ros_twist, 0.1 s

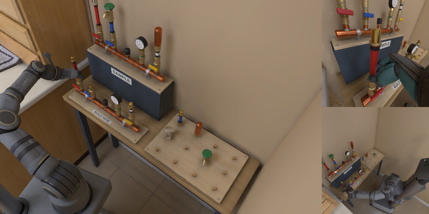R 555 282 161, 62 17 -77, 27 -96 1, 7, tips 14 29 103, 19 47 105, 2 49 105. Base. Camera -172 -410 1105, 58 21 -78, 38 -92 4

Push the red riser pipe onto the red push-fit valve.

twist: {linear: {x: 0.006, y: -0.008, z: 0.009}, angular: {x: 0.00, y: 0.00, z: 0.00}}
gripper: {position: 0.000}
thumb: {thumb_x: 0.000, thumb_y: 0.000, thumb_z: 0.000}
index: {index_x: 0.000, index_y: 0.000, index_z: 0.009}
middle: {middle_x: 0.000, middle_y: 0.000, middle_z: 0.000}
cmd_vel: {linear: {x: 0.000, y: 0.000}, angular: {z: 0.00}}
